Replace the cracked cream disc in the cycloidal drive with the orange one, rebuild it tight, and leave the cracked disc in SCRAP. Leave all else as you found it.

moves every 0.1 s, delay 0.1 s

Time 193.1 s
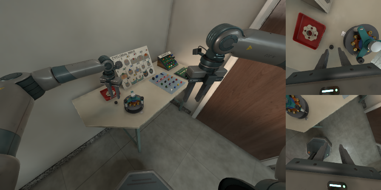C545 R560587331500600500600500507050e640534308 L449630376500600500599500486040e384559322

L495522500501465500500
L498513499501483500500
L500505499
hold
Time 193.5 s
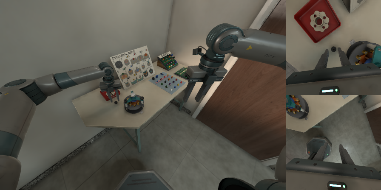C545 R560587331500600500600500507050e640534308 L447638376500600500597500526040e382565320

L500500499
hold
hold
L500508499
L501516499e505507502
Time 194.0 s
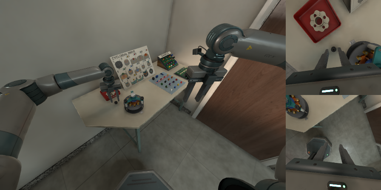C545 R560587331500600500600500507050e640534308 L447638376500600501597500526040e382566320

L501518499e505507502
L500513500500500500500
hold
hold
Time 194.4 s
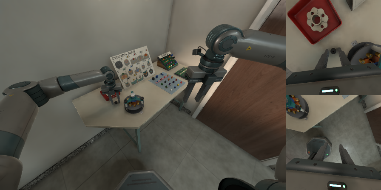C545 R560587331500600500600500507050e640534308 L447644376500600500597500526040e383568320

L500499499
hold
hold
L500499499500500500460
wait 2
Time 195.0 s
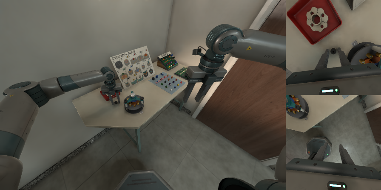C545 R560587331500600500600500507050e640534308 L447644376500600500597500526025e383568320

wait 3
L500496499
L500492499
L500487499
L500482499500498500500
